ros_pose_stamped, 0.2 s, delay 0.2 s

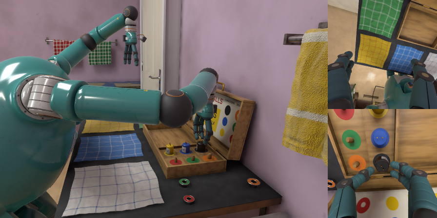R 588 -234 84, -1 3 -100, 21 98 2, 36, tips 0 -27 146, 12 26 147, -12 26 147. L 467 241 347, 0 0 -100, 0 -100 0, 126, tips 0 75 145, 12 -74 147, -12 -74 147. Base. Camera 80 -899 413, 44 86 -25, 89 -45 2
right_pose: {position: {x: 0.5876, y: -0.2342, z: 0.0838}, orientation: {x: -0.103, y: -0.995, z: -0.013, w: 0.004}}
right_gripper: {position: 0.0360}
right_thumb: {thumb_x: 0.0000, thumb_y: -0.0274, thumb_z: 0.1455}
right_index: {index_x: 0.0115, index_y: 0.0258, index_z: 0.1469}
right_middle: {middle_x: -0.0115, middle_y: 0.0256, middle_z: 0.1466}
left_pose: {position: {x: 0.4675, y: 0.2408, z: 0.3470}, orientation: {x: 1.000, y: 0.000, z: 0.000, w: 0.000}}
left_gripper: {position: 0.1261}
left_thumb: {thumb_x: 0.0000, thumb_y: 0.0751, thumb_z: 0.1454}
left_index: {index_x: 0.0115, index_y: -0.0741, index_z: 0.1465}
left_middle: {middle_x: -0.0115, middle_y: -0.0741, middle_z: 0.1465}
base: {forward: 0.0000, left: 0.0000, turn_left: 0.000}

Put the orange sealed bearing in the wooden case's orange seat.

right_pose: {position: {x: 0.5865, y: -0.2362, z: 0.0920}, orientation: {x: -0.103, y: -0.995, z: -0.013, w: 0.005}}
right_gripper: {position: 0.0463}
right_thumb: {thumb_x: 0.0000, thumb_y: -0.0354, thumb_z: 0.1455}
right_index: {index_x: 0.0115, index_y: 0.0338, index_z: 0.1469}
right_middle: {middle_x: -0.0115, middle_y: 0.0336, middle_z: 0.1466}
left_pose: {position: {x: 0.4676, y: 0.2408, z: 0.3470}, orientation: {x: 1.000, y: 0.000, z: 0.000, w: 0.000}}
base: {forward: 0.0001, left: -0.0001, turn_left: 0.001}
